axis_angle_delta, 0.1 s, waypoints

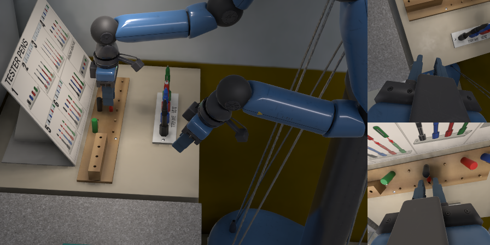R 569 -93 914, 0 0 -100, 1 -100 0, 21. L 354 164 1004, 45 -22 -87, -43 -90 0, 30. Base. Camera 358 1171 1943, 0 -75 -66, -100 -4 5

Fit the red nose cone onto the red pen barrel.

right position: 0.0 0.0 -2.4; rotation: 0.18 -0.03 -0.98 0.1
left position: 0.0 -0.1 0.1
base: 0.0 0.0 0.0
